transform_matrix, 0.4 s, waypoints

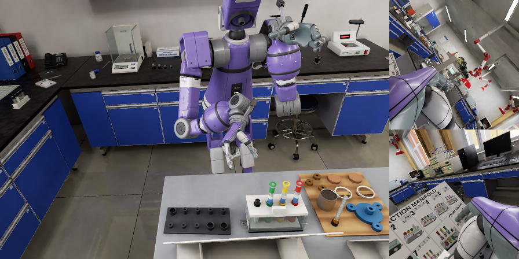R 491 -133 1089, 79 22 -57, 26 -97 0, 57, tips 15 -2 124, 15 96 126, 7 43 74, -10 40 66. L 456 3 1468, 68 -73 7, -73 -68 -4, 96, tips 15 12 123, 21 -106 124, 4 -106 125, -13 -107 122. Base. Camera 1079 -380 1670, -81 13 -58, 20 98 -7
right matrix: 0.555 0.260 0.790 0.491 0.145 -0.966 0.215 -0.133 0.819 -0.005 -0.574 1.089; gripper: 0.057; thumb: 0.015 -0.002 0.124; index: 0.015 0.096 0.126; middle: 0.007 0.043 0.074; ring: -0.010 0.040 0.066
left matrix: -0.078 -0.734 0.675 0.456 0.028 -0.679 -0.734 0.003 0.997 -0.038 0.074 1.468; gripper: 0.096; thumb: 0.015 0.012 0.123; index: 0.021 -0.106 0.124; middle: 0.004 -0.106 0.125; ring: -0.013 -0.107 0.122
base: 0.000 0.000 0.000

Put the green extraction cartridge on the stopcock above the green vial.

done
